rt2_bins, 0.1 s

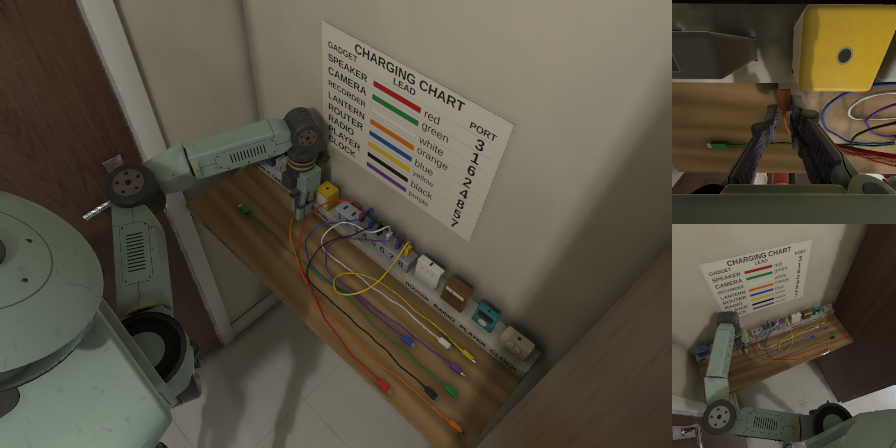R 704 210 40, -10 0 -100, 3 -100 0, 15. Base. Camera 232 -410 960, 43 44 -79, 73 -69 1

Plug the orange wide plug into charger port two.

0 129 128 131 128 125 128 232 128 128 128
